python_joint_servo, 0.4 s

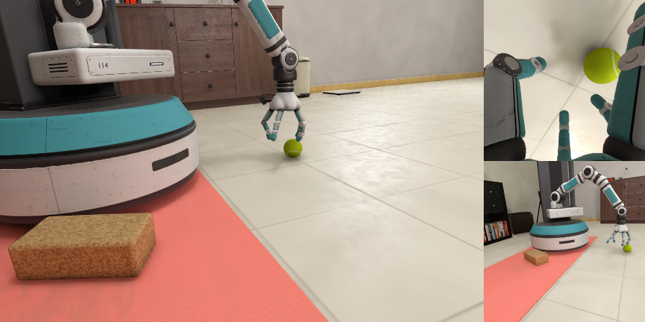R joints -47 56 90 -3 35 29, 453 412 99, 1 -4 -100, 94 35 -1, 91, tips 0 -54 146, 112 -36 130, 31 43 147, -32 43 147, -113 -37 129. Torso joints 36. Camera 822 -575 342, -46 83 -30, 88 47 -5
arm.servo_j([-0.822, 0.985, 1.564, -0.051, 0.613, 0.511])
arm.gripper.move(0.091)
arm.move_thumb(0.000, -0.054, 0.146)
arm.move_index(0.112, -0.036, 0.130)
arm.move_middle(0.031, 0.043, 0.147)
arm.move_ring(-0.032, 0.043, 0.147)
arm.move_little(-0.113, -0.037, 0.129)
torso.move(0.036)

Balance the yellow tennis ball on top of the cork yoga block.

arm.servo_j([-0.886, 1.081, 1.363, -0.002, 0.695, 0.380])
arm.move_thumb(0.000, -0.054, 0.147)
arm.move_index(0.114, -0.036, 0.128)
arm.move_middle(0.032, 0.043, 0.147)
arm.move_little(-0.112, -0.036, 0.129)
